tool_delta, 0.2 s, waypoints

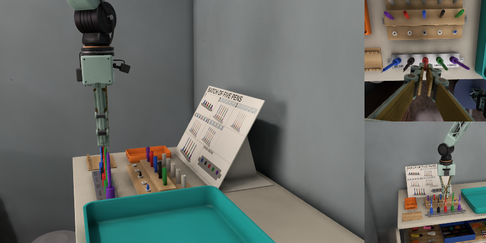R -234 263 1000, 0 100 0, 14 0 -99, 7. Camera 1223, 0 21 98, 100 1 0

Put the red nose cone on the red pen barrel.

R500500501500500540501
